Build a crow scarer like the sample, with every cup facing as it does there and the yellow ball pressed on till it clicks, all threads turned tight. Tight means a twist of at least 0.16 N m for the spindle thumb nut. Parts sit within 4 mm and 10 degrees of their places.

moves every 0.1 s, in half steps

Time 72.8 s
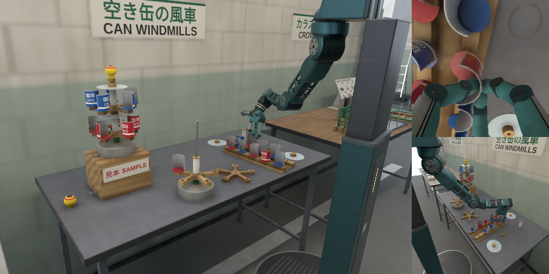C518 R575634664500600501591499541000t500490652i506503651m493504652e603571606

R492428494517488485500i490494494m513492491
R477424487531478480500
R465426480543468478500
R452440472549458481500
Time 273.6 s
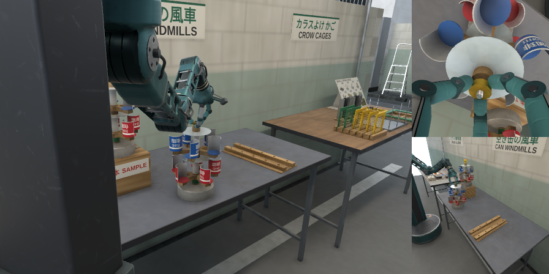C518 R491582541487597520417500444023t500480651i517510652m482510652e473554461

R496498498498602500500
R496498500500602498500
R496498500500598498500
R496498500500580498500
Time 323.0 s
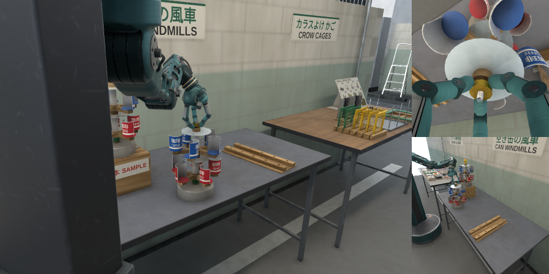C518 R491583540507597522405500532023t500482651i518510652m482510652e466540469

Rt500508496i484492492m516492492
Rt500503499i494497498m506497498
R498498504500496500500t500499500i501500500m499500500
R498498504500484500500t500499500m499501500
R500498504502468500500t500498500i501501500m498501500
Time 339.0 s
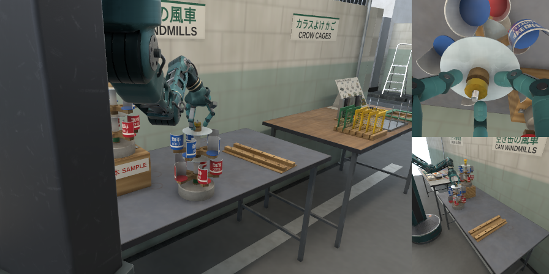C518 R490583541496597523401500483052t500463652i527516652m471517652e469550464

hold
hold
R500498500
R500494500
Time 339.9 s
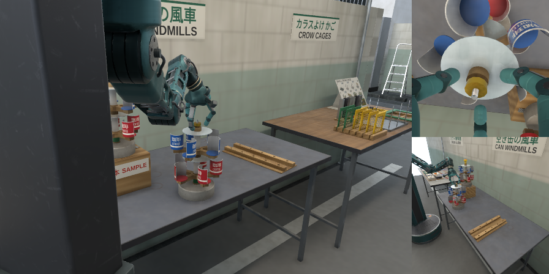C518 R490582541496597523401500483060t500461652i533519652m467519652e469550464

R498450500
R486436493498496496500
R465442480494492494500
R430464460487484491500
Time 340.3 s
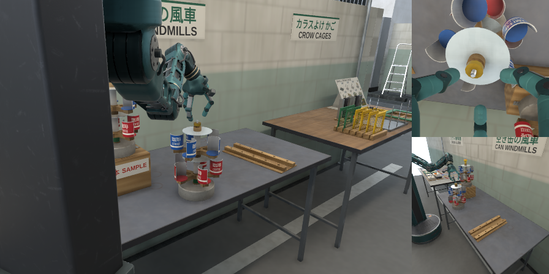C518 R487571539497598521402502480060t500461652i533519652m467519652e467547466

R399490445483476489500
R384516436483472489500
R384530434485472491500
R386540432488472493500
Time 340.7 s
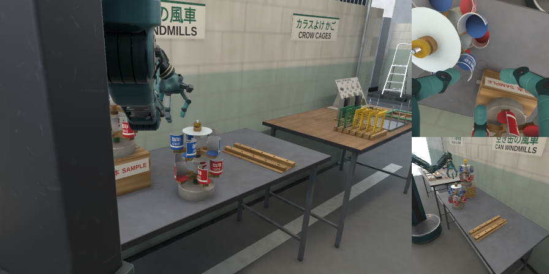C518 R465572526502599511408506462060t500461652i533519652m467519652e453556460

R390542432490472497500
R392544432494470498500
R392546432498470502500
R394546432500472504500
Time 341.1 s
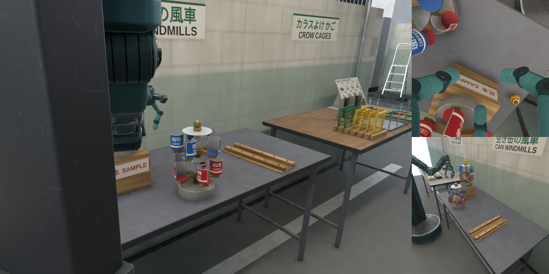C518 R442582511503600507418506443060t500461652i533519652m467519652e441567448

R394546432502472508500
R396546429505472510500
R398546429505472514500
R400544429507474518500
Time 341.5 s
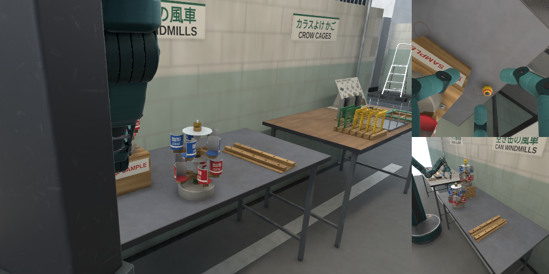C518 R419591497495599510431504427060t500461652i533519652m467519652e435577434

R406540431507476518500
R429530446507482516500
R452520465505488512500
R475510483502494508500
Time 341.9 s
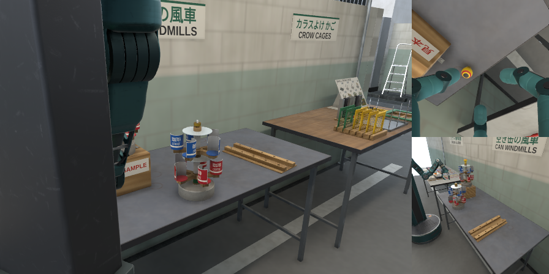C518 R403598485482597514442501419060t500461652i533519652m467519652e435583422

R494504494
hold
hold
hold
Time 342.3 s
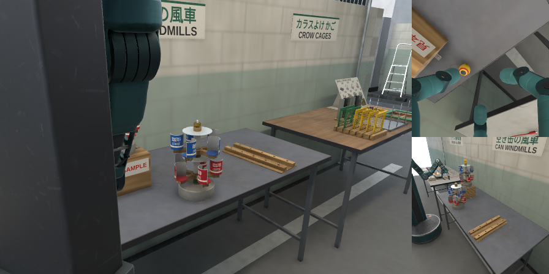C518 R402599484481597514442500418060t500461652i533519652m467519652e435583421

R500500500
R500510500e500508502
R500522500e500522502
R500528500e500528502
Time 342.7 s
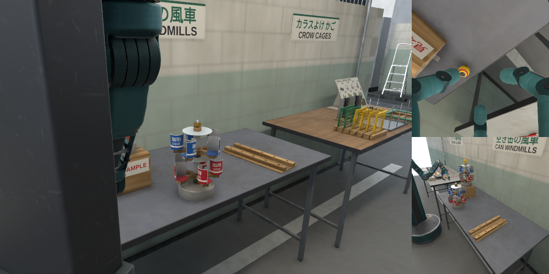C518 R402602484481597514442500418060t500461652i533519652m467519652e435585421

R500520500e498522502
hold
hold
hold
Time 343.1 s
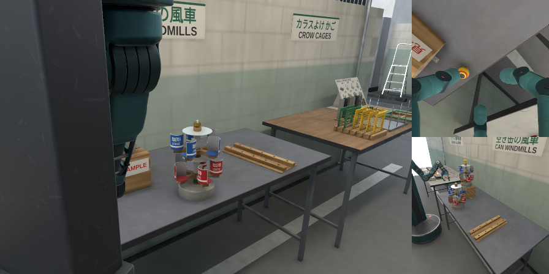C518 R402603484481597514442500418060t500461652i533519652m467519652e435588421

hold
R485522515498496498500
R468546530496490496500
R448570545496486494500
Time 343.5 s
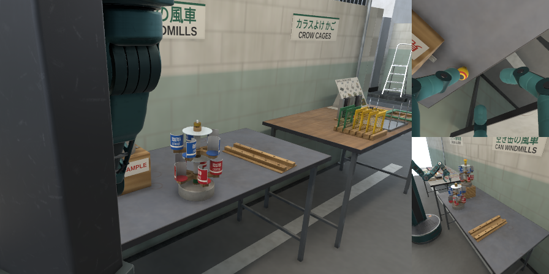C518 R398610488482598511446500416060t500461652i533519652m467519652e434587422

R437586553498484496500
R429594558500482502500
R427594560504484508500
R425588562511488519500
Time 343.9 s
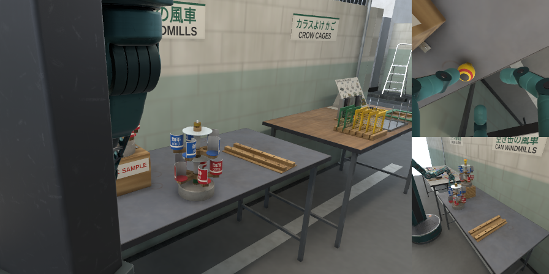C518 R382629500479597509456499410060t500461652i533519652m467519652e429583428

R427578560515490527500
R446552545515496527500
R466526530513500523500
R483508515509502516500
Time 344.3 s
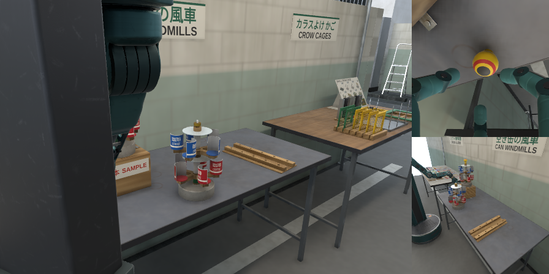C518 R372639509463591517459500409060t500461652i533519652m467519652e427579432

R494502504
hold
hold
R500518500
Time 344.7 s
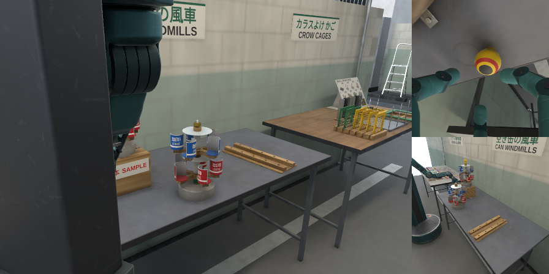C518 R371639510461590518459500409060t500461652i533519652m467519652e427580432

R502536500
R502548500
R500550502
R500544500
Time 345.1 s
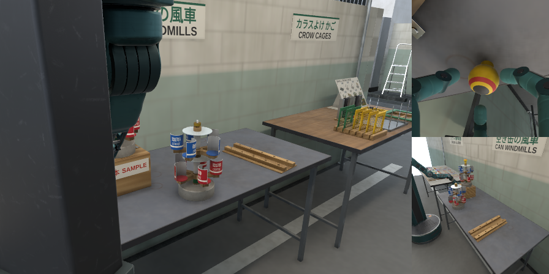C518 R371649510461591518459500409060t500461652i533519652m467519652e426578433

R500532498
R500516500
hold
hold
hold
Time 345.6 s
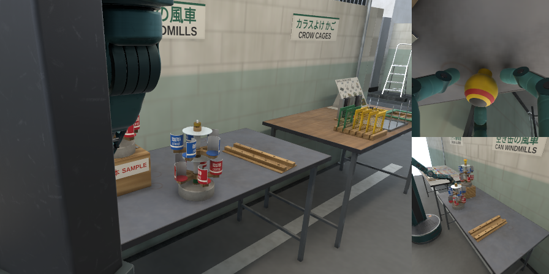C518 R371652510461590518459500409060t500461652i533519652m467519652e425576435

hold
Rt500502500i498499500m502499500
Rt500507500i493496500m506496500
Rt500511500i490494500m510494500
Rt500511500i490494500m510494500
Rt500505500i498499500m503498500
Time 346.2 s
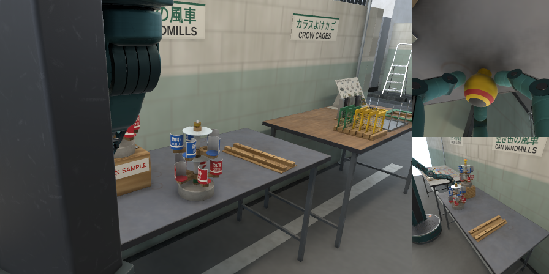C518 R371652509461591518459500409041t500471652i525514652m474515652e425576435

Rt500508497i488493495m511494495
Rt500520490i473485484m526485485
Rt500531483i462478472m538478473
hold
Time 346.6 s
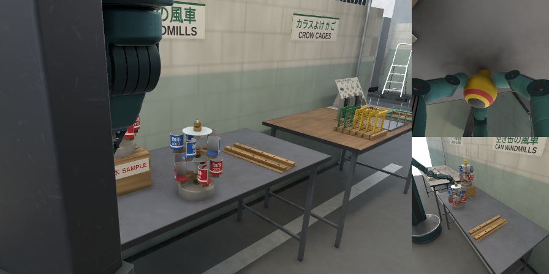C518 R371652509461591518459500409036t500474651i523513651m477513651e425576435

hold
R500480500m536479475
R502458500500500498500
R508438498498500494500
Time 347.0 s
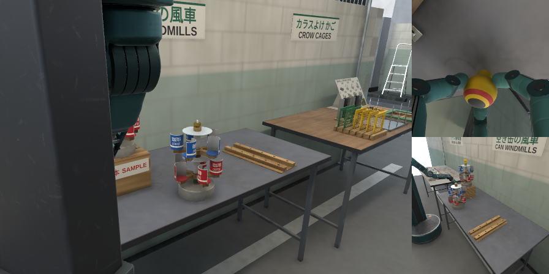C518 R372648510462591518458501409036t500474651i522513651m477513651e426578433

R518424495495500488500
R538408492493502482500
R558394491489504479500
R576394492487512481500
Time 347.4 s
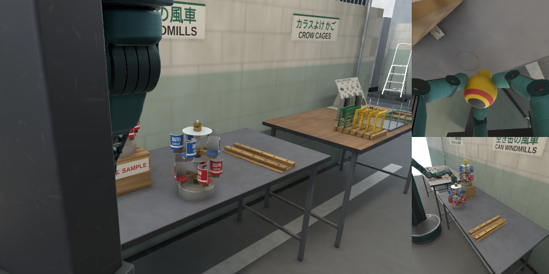C518 R379629508473595514457501410036t500474651i522513651m477513651e428580432

R588400497487520485500
R598410505487528489500
R605416512490534493500
R609422518492536494500
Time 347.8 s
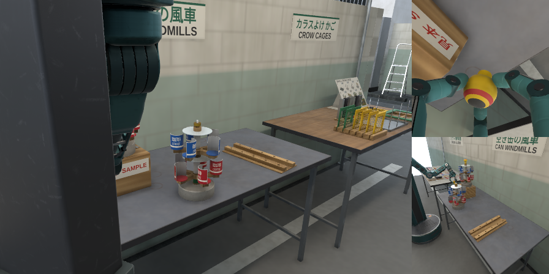C518 R399610508483598510441498419036t500474651i522513651m477513651e431579436

R611428524496538496500
R612432530498540496500
R612432534500542496500
R610434538504544498500
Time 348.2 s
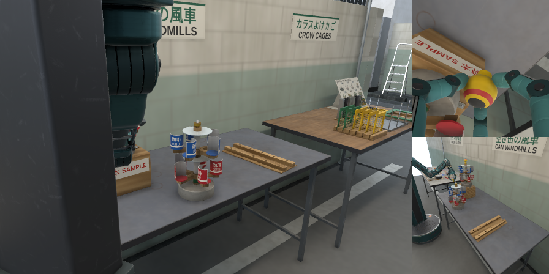C518 R423595514488598513421498439036t500474651i522513651m477513651e437574445

R609436544506546498500
R607438550510546499500
R603438555514546501500
R601440559516546501500
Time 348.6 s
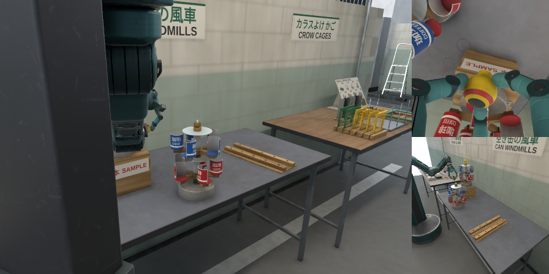C518 R445582524493597523405501468036t500474651i522513651m477513651e445566455

R599438561518546501500
R593442561520544503500
R587446557520538503500
R568458542516528501500
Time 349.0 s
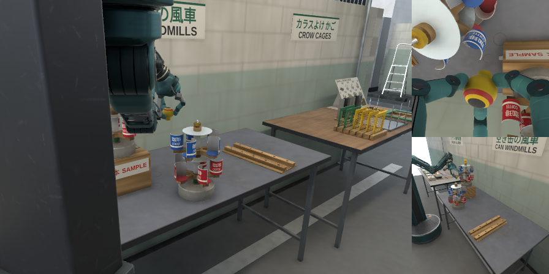C518 R466569538501593537400501500036t500474651i522513651m477513651e453555464

R544472528512518499500
R521486513
R504494504502502500500
hold
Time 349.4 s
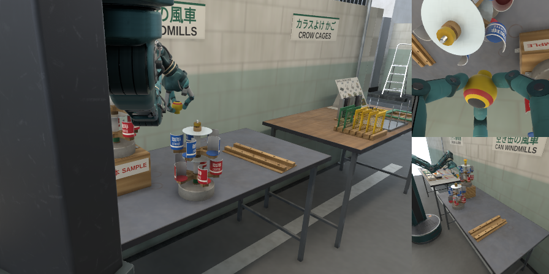C518 R472565542504591542400500508036t500474651i522513651m477513651e455552466

hold
R528504501500500498500
R556506501498500496500
R574508500496500494500
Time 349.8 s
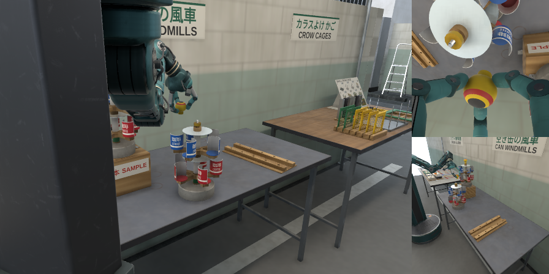C518 R477566542505591541400502508036t500474651i522513651m477513651e458552466

R574508500496500494500
R564512499
R548514499500500498500
R526512499
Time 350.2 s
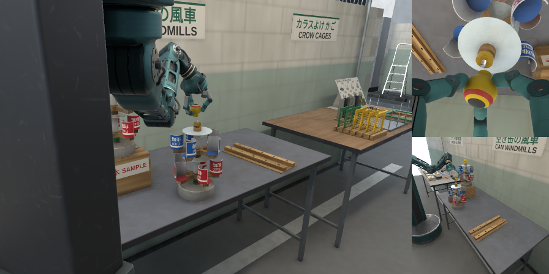C518 R491569542507592539400504508036t500474651i522513651m477513651e465553465

hold
hold
hold
hold
R500508500
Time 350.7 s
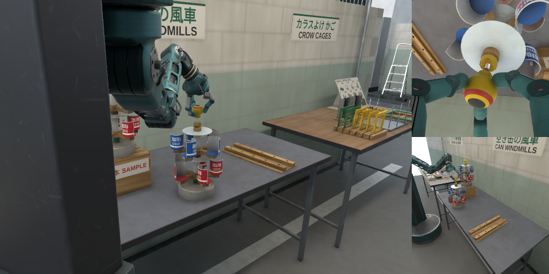C518 R492569542508592539400505508036t500474651i522513651m477513651e466553465

R500516500i463479473m536480475
R500518500498502498500
R500516500
R500508500500500500500i463479473m536480475
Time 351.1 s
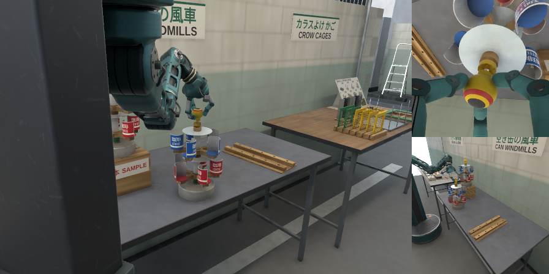C518 R492573542509592538401506509036t500474651i522513651m477513651e465554464

Ri463479473m536480476
hold
R500500500
Ri463479473m536480475
R500506500i463479473m536481476
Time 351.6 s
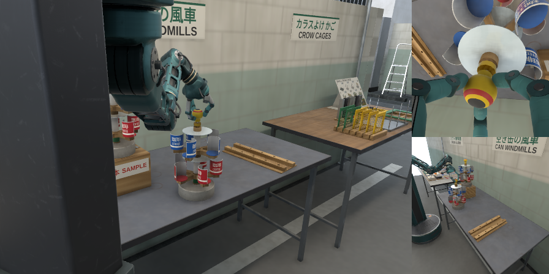C518 R492573542508592539401505509036t500474651i522513651m477513651e465555464

R500512502i463479473m536481476
R500514502i463479473m536481476
R500514502i463479473m536481476
R500518504500500500500i463479473m536481476
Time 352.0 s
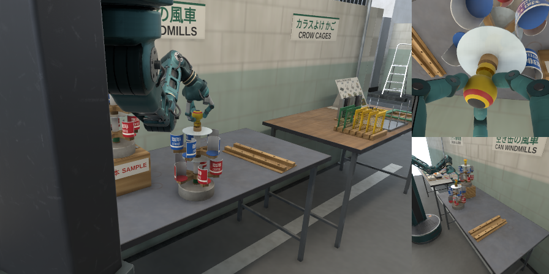C518 R492574541508592539401505509035t500474651i522513651m477513651e465556464

R500522506i463479474m536481476
R500528506i463480474m536481476
R500532508m536481476
R502538508m536479474
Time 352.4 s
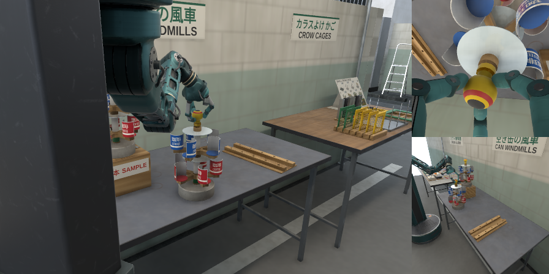C518 R492575542509591540401506509035t500474651i522513650m477513650e465556464

R503542510
hold
R501538510
R500528508
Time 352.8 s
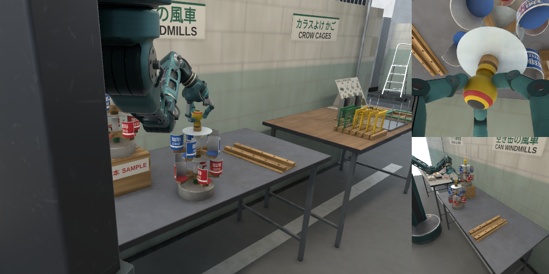C518 R492575541509591541401506509035t500474650i522513650m477513650e465556463

R500518506
R500510504
R500502502
R500500502
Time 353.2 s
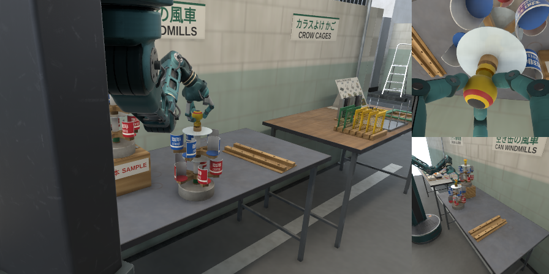C518 R492575541509592539401506509035t500474651i522513651m477513650e465556464

hold
hold
R500498502
R500494502
hold
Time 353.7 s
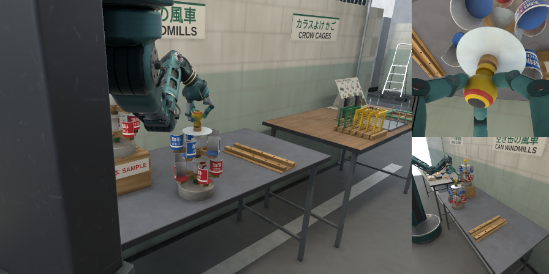C518 R492575541508592538401505509035t500474651i522513651m477513650e465556464

R500494502
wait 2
Rt500515493i479488489m520489490
Rt500499500i499500500m501500500
Ri501500500m499500500
Rt500499500i501500500m499501500
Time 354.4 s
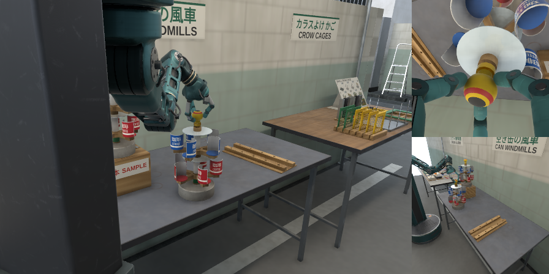C518 R492574541508592539401505509040t500472651i525514652m476514651e465555464

Rt500499500i500500499m499501500
Rt500498500i501500500m498501500
Rt500490501i508505500m492505501
Rt500487501i513508500m489506501
Rt500488501m490506501
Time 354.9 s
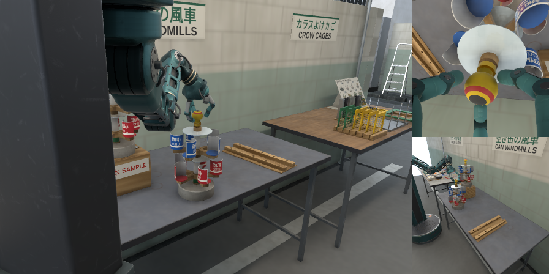C518 R492574542508592539401505509055t500464652i532518652m469518652e465555464

Ri506504501
Ri501501500
Rm498501500
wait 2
R500488500
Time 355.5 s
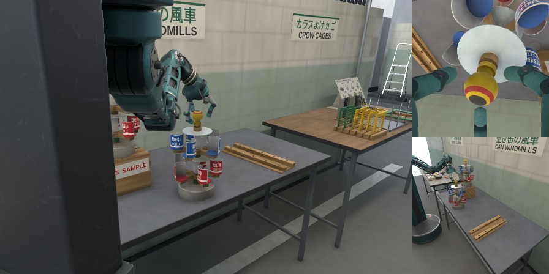C518 R492574542508592539401505509069t500457652i538522652m463521652e465555464

R500466500
R502442500
R502430498
R525436489
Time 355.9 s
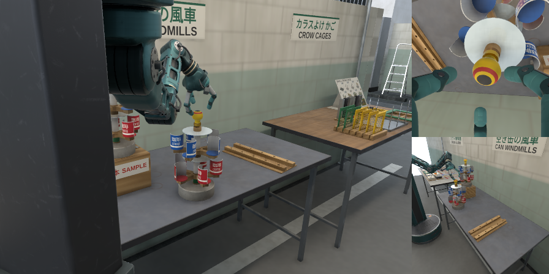C518 R492563542508592539401505509069t500457652i538522652m463522652e466550467

R569450474498500502500
R606470460
R624486451
R614498452
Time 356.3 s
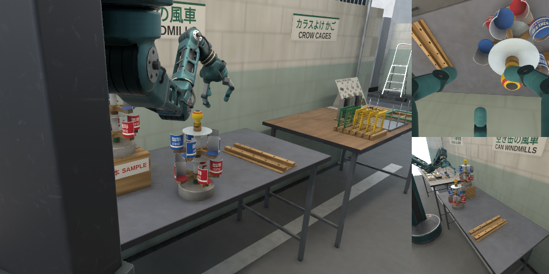C518 R511556534508592538400505509069t500457652i538522652m463522652e478548466

R590500461502500498500
R555500477
R522500491
hold
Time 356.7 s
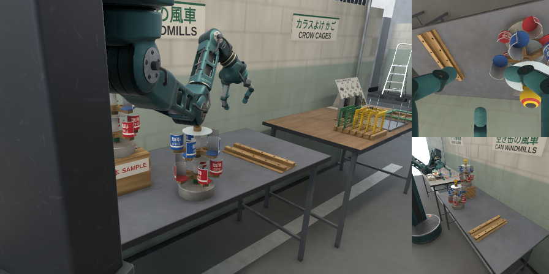C518 R524556528508592539400505509069t500457652i538522652m463522652e486550463

hold
hold
hold
hold
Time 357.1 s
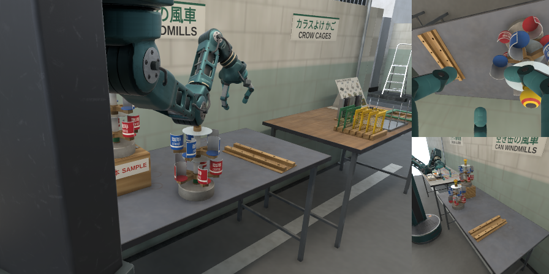C518 R524556529508592539401505509069t500457652i538522652m463522652e486550463

hold
hold
hold
hold
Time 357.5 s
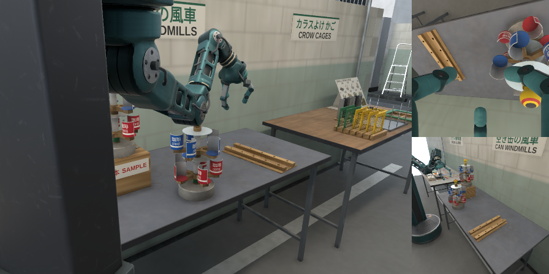C518 R524556529508592539401505509069t500457652i538522652m463522652e486550463

hold
hold
hold
hold
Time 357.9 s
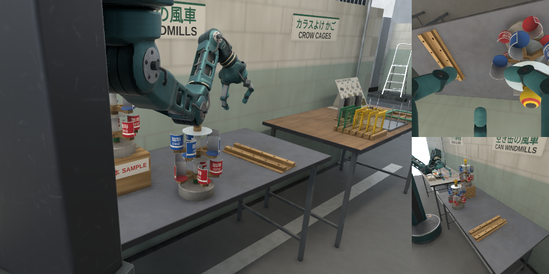C518 R524556529508592539401505509069t500457652i538522652m463522652e486550463

done
